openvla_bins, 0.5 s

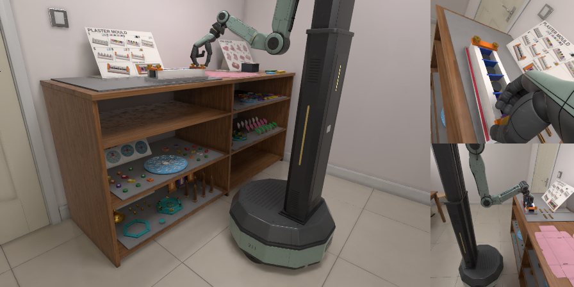R -77 -455 1409, -2 94 35, -100 -3 1, 31, tips 20 31 149, 31 81 150, 8 81 150, -14 49 80. Base. Camera 1045, 2 -94 -35

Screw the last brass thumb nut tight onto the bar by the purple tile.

129 122 143 128 128 128 67 127 127 128 128 128 128 128 128 128 128 128 128 128 128 128
